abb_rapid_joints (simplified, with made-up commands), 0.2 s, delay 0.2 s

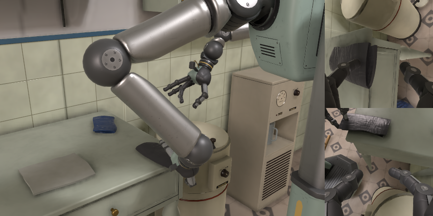R joints 76 11 -94 87 -51 13 132, 428 177 989, -27 59 -76, 85 52 10, 42, tips 0 -36 145, 23 102 129, 0 24 147, -23 102 129. L joints -25 75 -84 122 65 -7 58, 192 309 851, 73 -21 -65, -68 -19 -71, 65, tips 0 45 145, 23 -99 132, 0 -38 147, -23 -102 129. Torso joints 846. Camera -634 701 1393, 87 -34 -34, -37 -93 0
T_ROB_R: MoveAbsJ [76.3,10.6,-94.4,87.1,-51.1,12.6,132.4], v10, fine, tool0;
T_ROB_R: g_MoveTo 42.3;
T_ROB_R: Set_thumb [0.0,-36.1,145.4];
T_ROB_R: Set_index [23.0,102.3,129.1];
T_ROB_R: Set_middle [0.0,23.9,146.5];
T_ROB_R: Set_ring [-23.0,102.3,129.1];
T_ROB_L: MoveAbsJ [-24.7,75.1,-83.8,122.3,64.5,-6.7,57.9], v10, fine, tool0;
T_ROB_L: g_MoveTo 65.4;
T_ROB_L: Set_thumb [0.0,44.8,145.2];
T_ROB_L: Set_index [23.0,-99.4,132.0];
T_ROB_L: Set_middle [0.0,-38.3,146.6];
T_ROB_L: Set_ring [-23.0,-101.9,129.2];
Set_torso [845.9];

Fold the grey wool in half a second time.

T_ROB_R: MoveAbsJ [65.3,9.7,-92.7,89.9,-41.2,2.9,141.3], v300, fine, tool0;
T_ROB_R: g_MoveTo 8.7;
T_ROB_R: Set_thumb [0.0,-16.8,140.9];
T_ROB_R: Set_index [23.0,98.3,132.1];
T_ROB_R: Set_middle [0.0,1.1,138.5];
T_ROB_R: Set_ring [-23.0,98.3,132.1];
T_ROB_L: MoveAbsJ [-24.6,75.0,-83.8,122.1,64.4,-6.7,58.1], v10, fine, tool0;
T_ROB_L: g_MoveTo 60.6;
T_ROB_L: Set_thumb [0.0,42.4,145.1];
T_ROB_L: Set_index [23.0,-102.9,129.5];
T_ROB_L: Set_middle [0.0,-39.5,146.6];
T_ROB_L: Set_ring [-23.0,-102.9,129.7];
Set_torso [846.9];
